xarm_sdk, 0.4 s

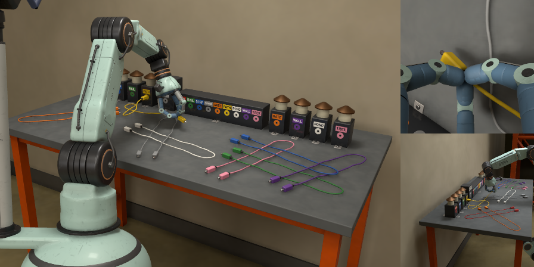R 452 -215 44, -33 -34 -88, 62 63 -47, 3, tips 0 -12 131, 8 1 133, -8 2 133. Base. Camera -1051 -278 582, 93 -1 -37, -1 -100 2
arm.set_servo_cartesian([452.2, -215.1, 43.7, -151.8, 0.4, 135.5])
arm.set_gripper_position(17)
arm.move_thumb(0.0, -11.8, 130.9)
arm.move_index(7.7, 1.2, 133.2)
arm.move_middle(-8.3, 2.1, 132.9)
base.move(0.0, 0.0, 0.0)

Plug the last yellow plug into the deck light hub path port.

arm.set_servo_cartesian([449.1, -235.6, 60.7, -147.0, 3.9, 149.4])
arm.set_gripper_position(0)
arm.move_thumb(0.0, -3.5, 125.6)
arm.move_index(-9.5, -5.8, 119.6)
arm.move_middle(9.1, -5.1, 119.9)
base.move(0.2, -0.1, 0.0)
